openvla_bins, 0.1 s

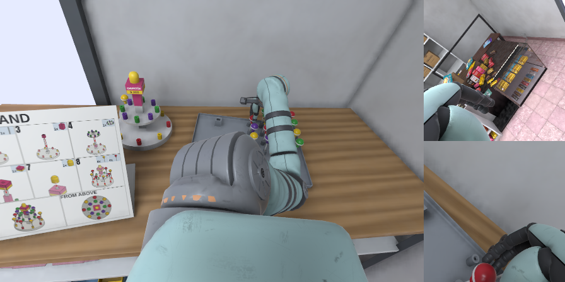R 159 -92 794, -9 71 69, 11 -69 72, 23, tips 12 19 105, 21 55 106, 5 54 106. L -413 288 -194, -8 72 69, 99 12 -1, 81, tips 13 10 103, 18 -89 104, 3 -90 105. Base. Head -85 44. Camera 564, 9 -72 -69

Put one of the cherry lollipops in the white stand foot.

128 128 128 128 128 128 21 128 131 127 128 127 128 128 128 127 128 128 128 128 128 128 255 128 128 128 128 128 128 128 128 128 128 128 128 128 128
